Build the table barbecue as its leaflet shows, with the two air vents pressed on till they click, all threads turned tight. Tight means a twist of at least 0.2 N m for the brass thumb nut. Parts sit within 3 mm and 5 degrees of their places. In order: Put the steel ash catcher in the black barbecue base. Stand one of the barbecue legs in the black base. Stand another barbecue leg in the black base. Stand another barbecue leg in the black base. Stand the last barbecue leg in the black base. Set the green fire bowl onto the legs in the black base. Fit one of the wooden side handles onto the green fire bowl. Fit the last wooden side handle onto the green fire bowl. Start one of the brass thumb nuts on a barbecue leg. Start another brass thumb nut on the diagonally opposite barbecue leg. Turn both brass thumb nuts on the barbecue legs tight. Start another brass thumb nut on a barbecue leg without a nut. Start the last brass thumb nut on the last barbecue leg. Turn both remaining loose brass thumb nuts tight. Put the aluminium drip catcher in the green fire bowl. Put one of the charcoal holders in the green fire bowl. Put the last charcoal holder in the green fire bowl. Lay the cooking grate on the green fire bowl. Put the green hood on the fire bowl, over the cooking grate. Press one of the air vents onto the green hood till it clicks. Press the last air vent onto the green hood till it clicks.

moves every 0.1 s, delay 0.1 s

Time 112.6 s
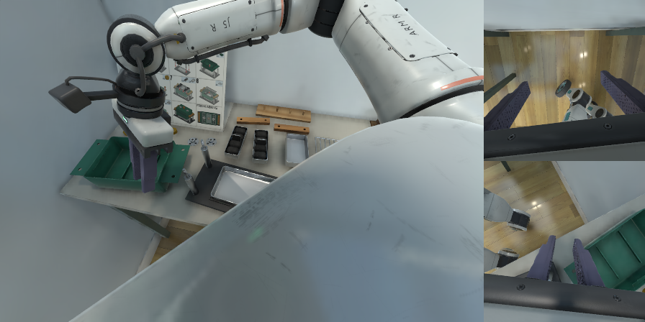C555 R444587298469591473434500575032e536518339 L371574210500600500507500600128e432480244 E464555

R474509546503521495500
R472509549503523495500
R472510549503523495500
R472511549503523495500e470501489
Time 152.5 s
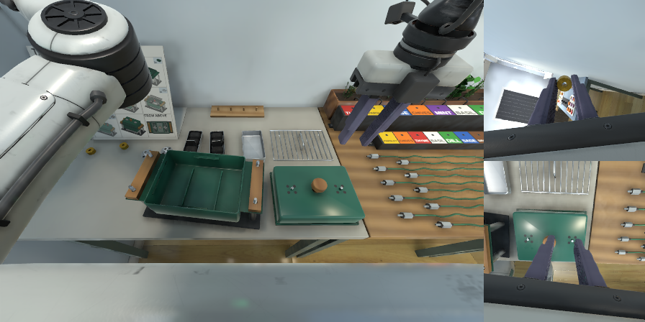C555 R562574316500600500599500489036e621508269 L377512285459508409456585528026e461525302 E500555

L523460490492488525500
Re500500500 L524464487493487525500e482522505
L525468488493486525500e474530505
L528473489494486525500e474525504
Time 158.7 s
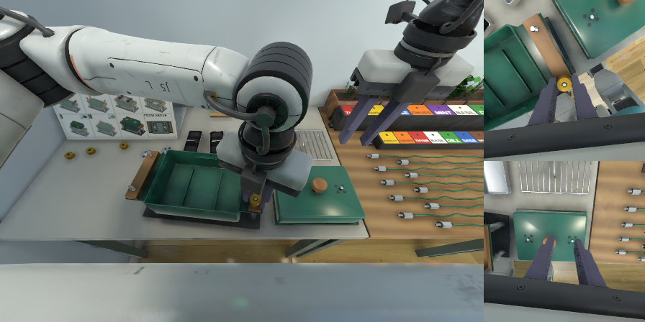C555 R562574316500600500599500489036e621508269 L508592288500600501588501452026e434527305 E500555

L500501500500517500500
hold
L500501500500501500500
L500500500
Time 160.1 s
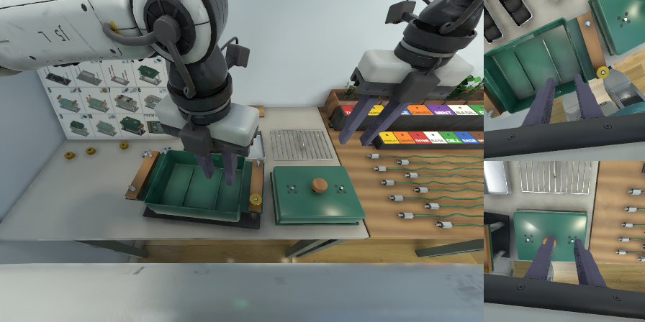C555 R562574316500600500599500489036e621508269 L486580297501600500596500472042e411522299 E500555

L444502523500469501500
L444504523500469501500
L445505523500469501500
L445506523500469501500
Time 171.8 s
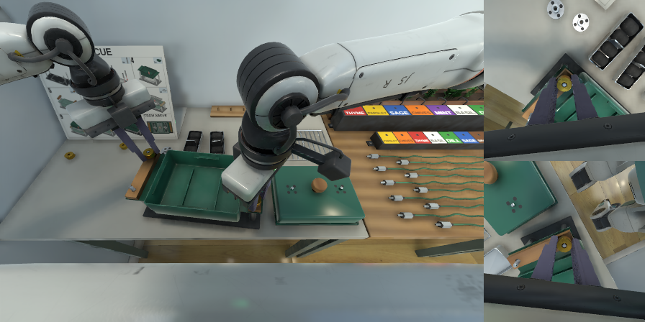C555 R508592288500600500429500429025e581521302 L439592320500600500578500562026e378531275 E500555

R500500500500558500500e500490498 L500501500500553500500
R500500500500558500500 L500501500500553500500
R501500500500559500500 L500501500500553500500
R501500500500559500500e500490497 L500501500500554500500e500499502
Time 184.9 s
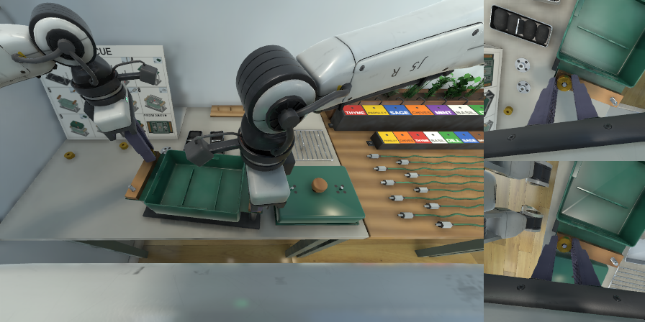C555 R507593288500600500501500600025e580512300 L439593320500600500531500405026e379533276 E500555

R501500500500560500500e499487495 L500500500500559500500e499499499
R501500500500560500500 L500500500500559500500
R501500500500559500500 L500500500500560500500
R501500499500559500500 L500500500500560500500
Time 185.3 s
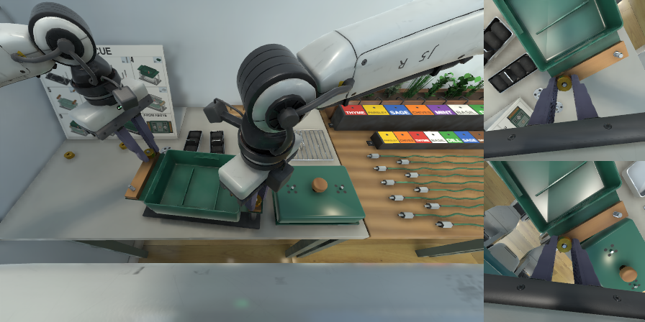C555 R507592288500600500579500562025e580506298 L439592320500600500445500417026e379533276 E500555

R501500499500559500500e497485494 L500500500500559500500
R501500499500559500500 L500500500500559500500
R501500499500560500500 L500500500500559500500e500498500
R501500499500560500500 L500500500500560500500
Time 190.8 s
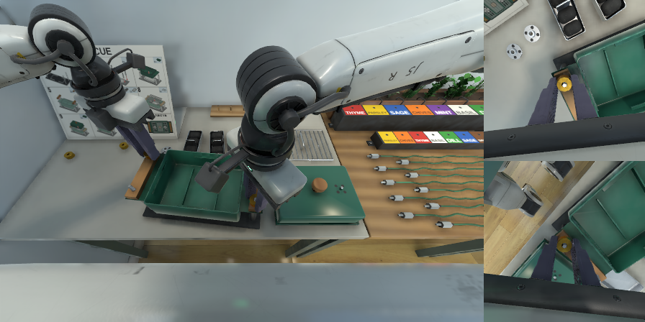C555 R508593288500600500453500588025e581514300 L439593320500600500589500454025e379532276 E500555

R501500500500555500500 L500500500500559500500
R501500500500555500500e498488496 L500500500500559500500e500498500
R501500500500554500500 L500500500500560500500
R501500500500554500500 L500500500500560500500
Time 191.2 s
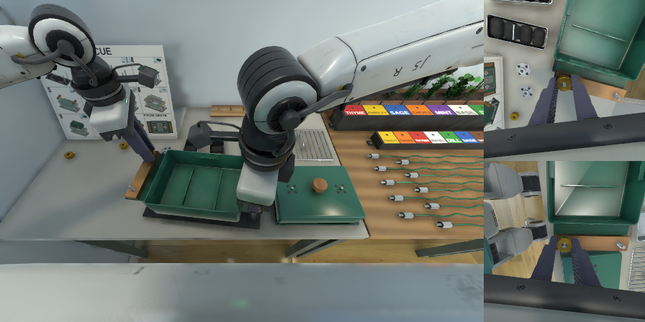C555 R507593288500600500533500594025e580510299 L439593320500600500520500402025e379533276 E500555

R501500500499555500500 L500500500500559500500
R501500500499555500500e496486495 L500500500500559500500
R501500500500554499500 L500500500500560500500
R501500500500554499500 L500500500500560500500
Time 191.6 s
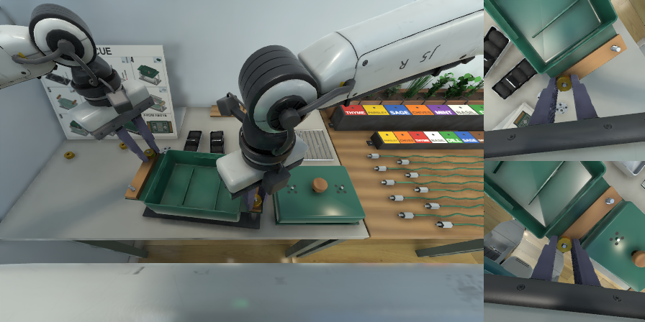C555 R507593288499600500592501540025e580505297 L439593320500600500436500423025e379533276 E500555

R501500500500555499500 L500500500500559500500e500498500
R501500500500555500500 L500500500500559500500
R501500500500554500500 L500500500500559500500
R501500499500554499500 L500500500500560500500
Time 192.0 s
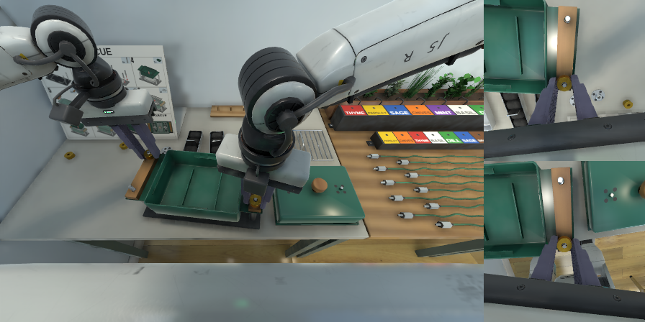C555 R508593288500600500592500460025e578499295 L439593320500600500400500503025e379534276 E500555

R500500499500551499510e492484492 L500500500500556500510
R500500499499532500509 L500500500500534500509
R500500500499511500500 L500500500500512500500
hold
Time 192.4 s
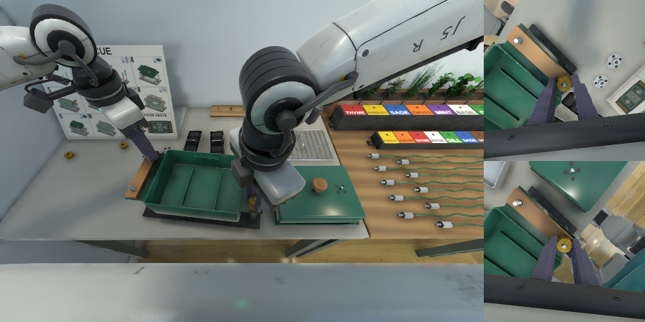C555 R508593288500600500546500411025e576494292 L439593320500600500428500569035e379534276 E500555

R500500500500496500500 L500500500500496500500
R500500500500477500500e500501501 L500500500500475500500e499496499
R500500500500457500500e503510506 L500500500500453500500
R500500500500447500500 L500500500500442500500
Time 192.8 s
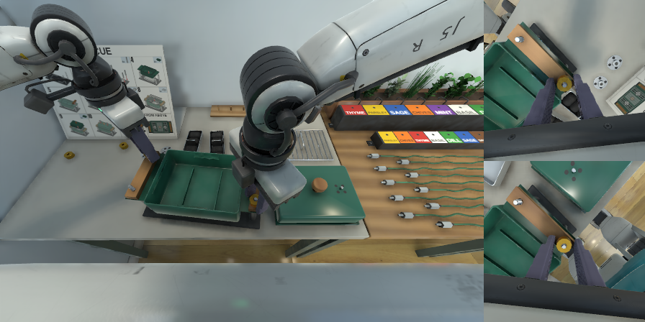C555 R508593288500600500557500418034e576494293 L439593320500600500419500559034e379534276 E500555

R500500500500446500500 L500500500500440500500
R500500500501446500500 L500500500500441500500
R500500500501445500500 L500500500500441500500
R500500500500445500500 L500500500500440500500
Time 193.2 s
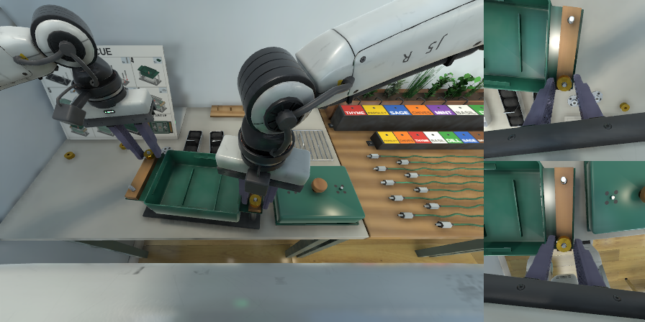C555 R508593288500600500599500485034e578501296 L439593320500600500403500475034e379534276 E500555

R500500500500446500500e502509503 L500500500500440500500e499497499
R500500500500446500500 L500500500500441500500
R500500500500446500500 L500500500501441500500
R500500500500446500500 L500500500500441500500
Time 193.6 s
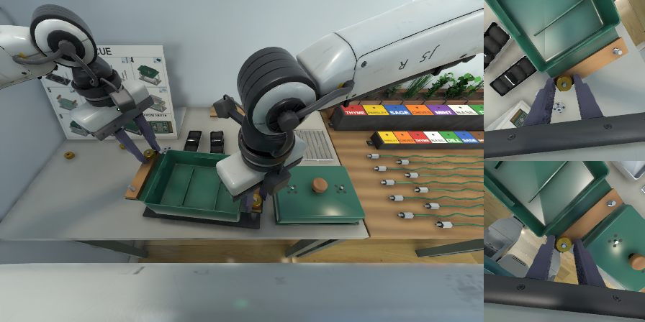C555 R508593288500600500578500562034e579506298 L439593320500600500459500409034e379533276 E500555

R500500500500445500500e501506502 L500500500500441500500e500497500
R500500500500445500500 L500500500500440500500
R500500500500446500500 L500500500500440500500
R500501500499446500500 L500500500500441500500
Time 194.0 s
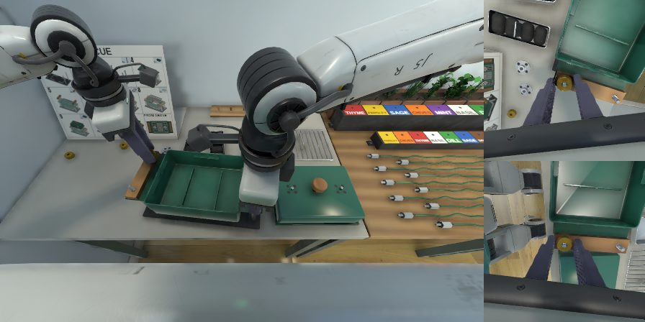C555 R508593288500600501507499600034e580510299 L439593320500600500546500411034e379532276 E500555

R500500500500446500500 L500500500500441500500
R500500500500446500500e501506502 L500500500500441500500e500497499
R500500500500445500500 L500500500500440500500
R500500500500445500500 L500500500500440500500
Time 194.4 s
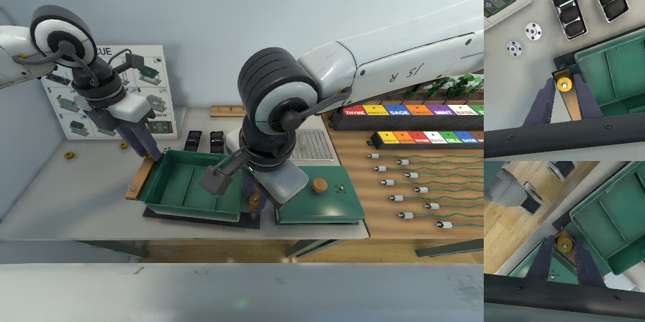C555 R508593288500600500432500574034e581515300 L439593320500600500598500480034e379532276 E500555

R500500500500446500500 L500500500500441500500
R500500500500446500500 L500500500500441500500e501496500
R500500500500446500500 L500500500500441500500
R500500500500446500500 L500499500500441500500
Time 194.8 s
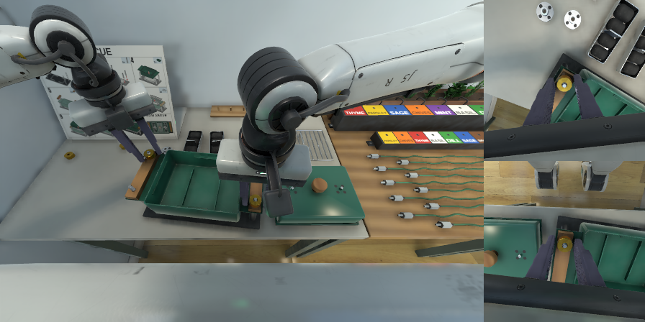C555 R508592288500600500400500500034e581519301 L439593320500600500577500564034e379531275 E500555

R500500500500449500466e500505502 L500499500500444500466
R500500500500468500500 L500501500500465500500
R500500500501489500500 L500501500500488501500
R500501500
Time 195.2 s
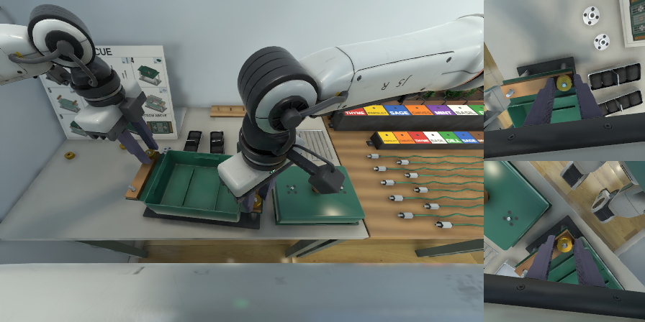C555 R508593288500600500422500437034e582522302 L439593320500600500513500599030e378531275 E500555

R500500500500500500500
hold
hold
hold
R500500501500522500500 L500500500500524500500
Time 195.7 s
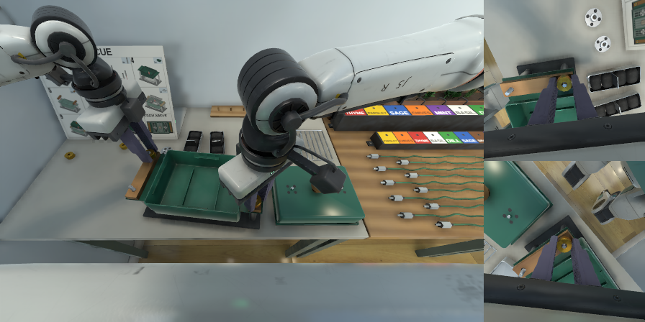C555 R508593288500600500423500436025e581522302 L439593320500600500511500599026e379531276 E500555

R500500501500544500500 L500500500500549500500
R500500501500551500500e498491498 L500500500500558500500
R500500501500552500500 L500500500500558500500
R501500501500553500500 L500500500500558500500
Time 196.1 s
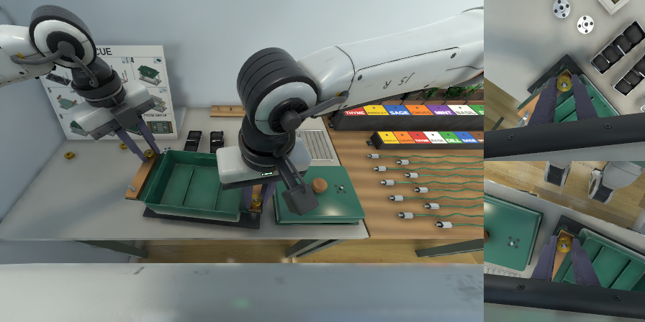C555 R507593288500600500400500491025e581520302 L439593320500600500572500570026e378531275 E500555

R501500501500553500500 L500500500500558500500
R501500501500553500500 L500500500500558500500
R501500501500552500500e500490498 L500500500500558500500e501498499
R501500501500552499500 L500500500500558500500
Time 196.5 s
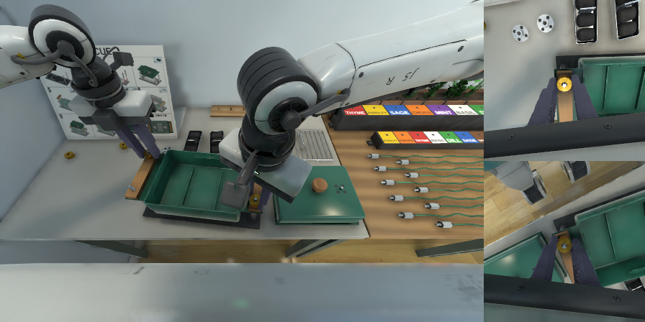C555 R507593288500600500423500564025e581517301 L439593320500600500599500489026e379533276 E500555

R501500500500553499500 L500500500500558500500
R501501500500553500500e499490497 L500500500500558500500
R501501500500553500500 L500500500500559500500
R502501500500552500500 L500500500500559500500
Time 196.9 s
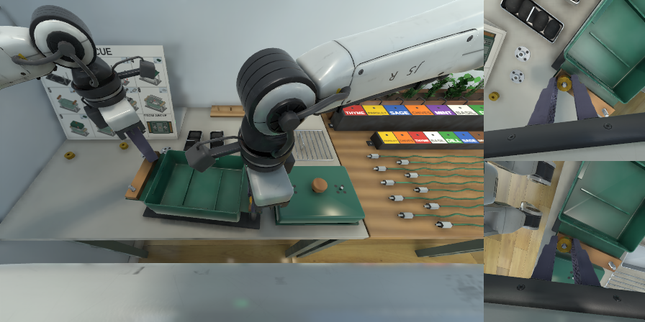C555 R507593288500600500491500600025e581513300 L439593320500600500555500417026e379533276 E500555

R502501500500552500500 L500500500500558500500e500499500
R502501500499553499500e498487496 L500500500500558500500
R501501500499553499500 L500500500500558500500
R501501499500552500500 L500500500500558500500
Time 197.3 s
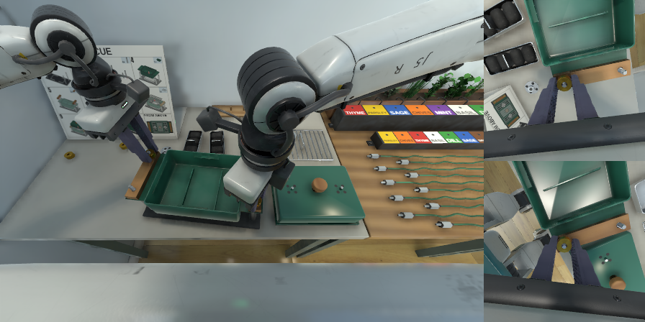C555 R507593288500600500564500577025e580508299 L439593320500600500471500404026e379533276 E500555

R501501499500551500500 L500500500500557500500
R501501499500544500500 L500501500500549500500
R501501499499536500500 L500501500500540500500e499498499
R501501500499533500500 L500500500500536500500
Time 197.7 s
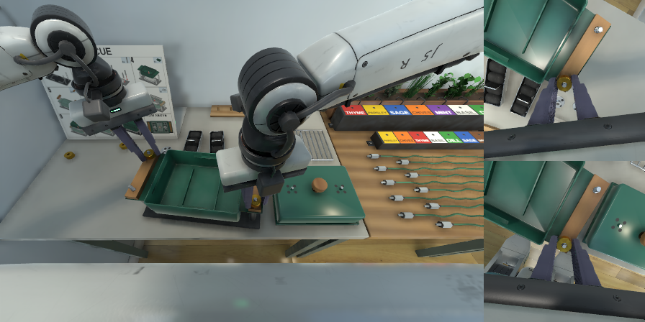C555 R508593288500600500598500519026e579504297 L439593320500600500412500452026e379534276 E500555

R501500501500530499500 L500500500500532500500
R501500501500519499500 L500500500500521500500
hold
hold
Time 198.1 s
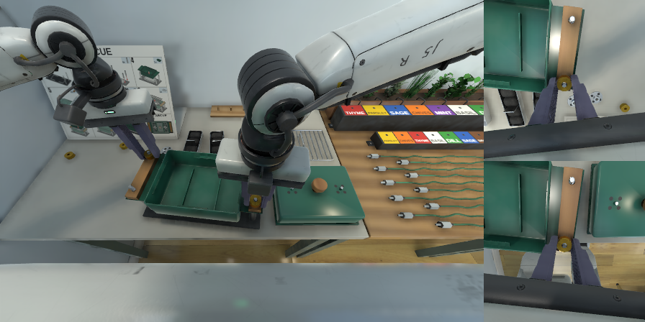C555 R508593288500600500599500485025e578502297 L439593320500600500401500486025e379534276 E500555

hold
R501500500500512500500
R501500500500522500500
R501500500500517500500
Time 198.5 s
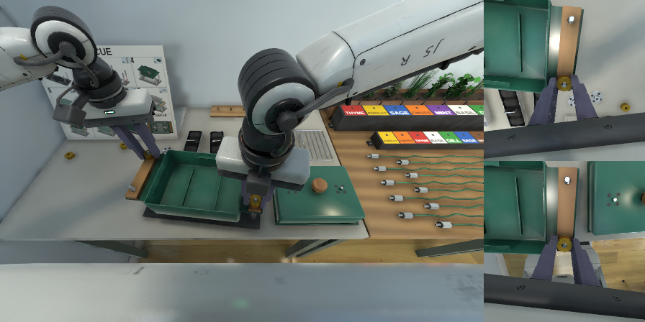C555 R507593288500600500597500475025e578502296 L439593320500600500401500486025e379534276 E500555

R501500500500508499500
hold
hold
R501500500500501500513 L500500500500502500513
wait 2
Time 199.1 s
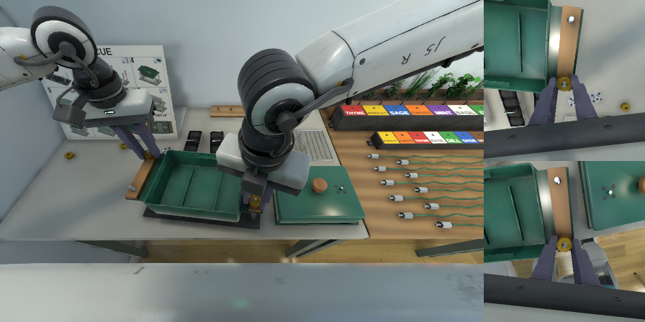C555 R508593288500600500594500465025e578501296 L439593320500600500401500486025e379534276 E500555

hold
hold
hold
R500498500 L500498500
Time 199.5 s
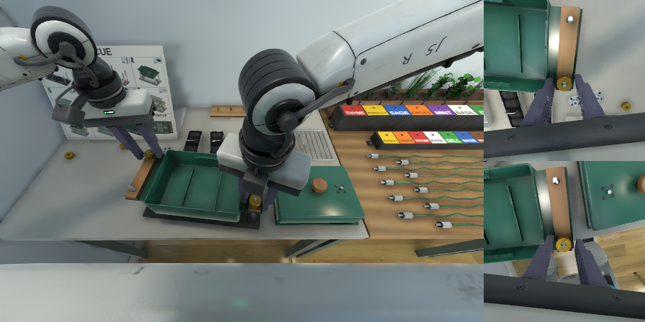C555 R508593288500600500593500464038e578501296 L439593320500600500401500488038e379534276 E500555

R501486501 L500487500
R506474504 L497477502500497500500
R523472512 L484483511500486500500
R541477521e546498479 L470496522500473500506
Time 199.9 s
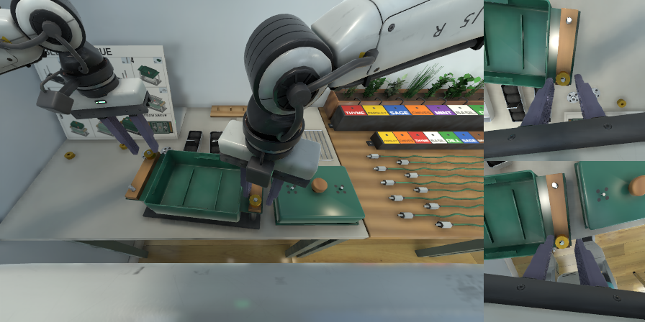C555 R510586289500600500593500464038e581499294 L438587321500600500401500484038e379532276 E500555

R551482526 L461509528500466500500
R554484527 L458519530500463501500
R555486527 L457524530500463501500
R556488528 L458526530501464500500e499506500
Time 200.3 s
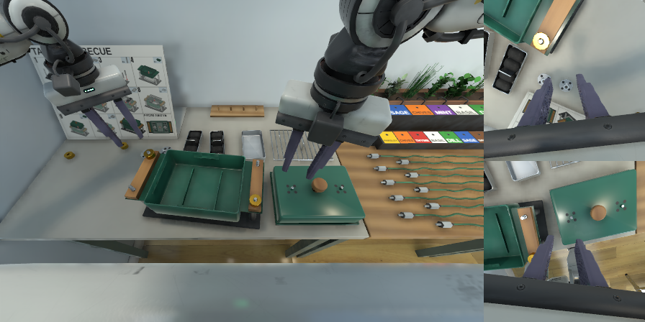C555 R532577300499600500593501464038e603500284 L421592333500600499423500437044e377533273 E500555

R556490529 L459528529501465500500e501505502
R554492528 L460529528501465501500
R546498524 L462531528501466501500
R534503518 L464531526501469501500
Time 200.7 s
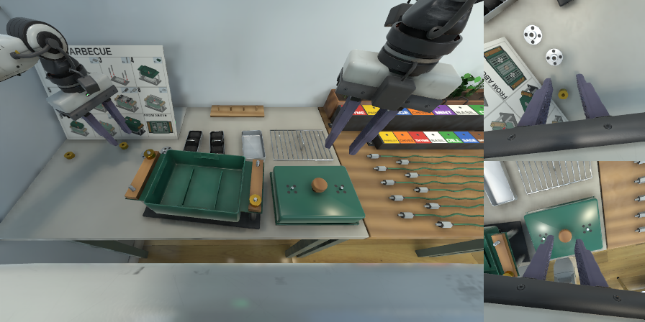C555 R555573312499600500593501464038e618507272 L403604345500600499466500406044e377536274 E500555

R518503510 L471528521501475501500
R506501503 L480523515501483501500
L491513508501491500500
hold
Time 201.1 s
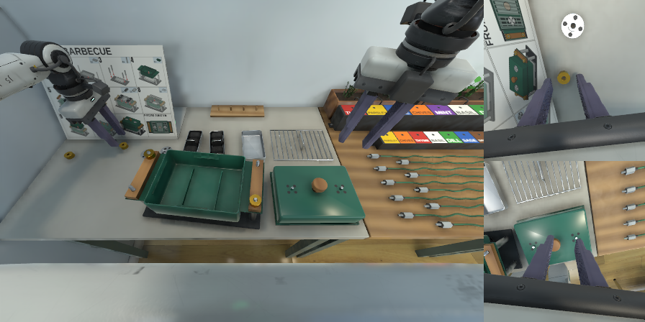C555 R562574315500600500593500464038e622510269 L392615353500600499499499400044e382541279 E500555

L500500501
hold
L500502500
L500510500
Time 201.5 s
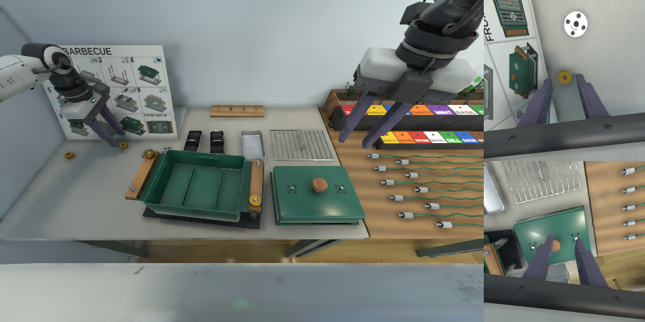C555 R562574315500600500593500464038e622510269 L391615354500600500500500400044e382541279 E500555

L500518500
L500520500
L500516500500500500460
L500509500500500500460
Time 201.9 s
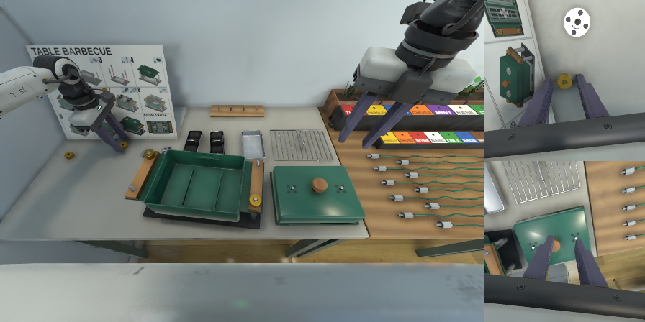C555 R562574315500600500593500464038e622510269 L391622353500600500500500400044e382544279 E500555

L500504500500500500460
L500501500500500500460
hold
hold
L506486498500503500500
